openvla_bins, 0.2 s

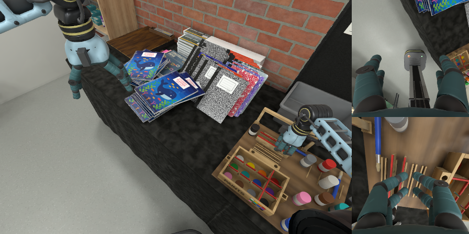R 454 133 717, 0 64 77, -51 66 -55, 8, tips 19 -12 131, 19 12 131, -19 12 131, -19 -12 131. L -192 -82 442, 0 63 78, 98 -17 14, 112, tips 19 66 131, 19 -66 131, -19 -66 131, -19 66 131. Base. Camera 718, 0 -63 -78

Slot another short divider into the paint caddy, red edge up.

133 126 137 127 144 148 19 128 128 128 128 128 128 128 128 128 128 128 128 128 128 128 128 128 128 255 128 128 128 128 128 128 128 128 128 128 128 128 128 128 128
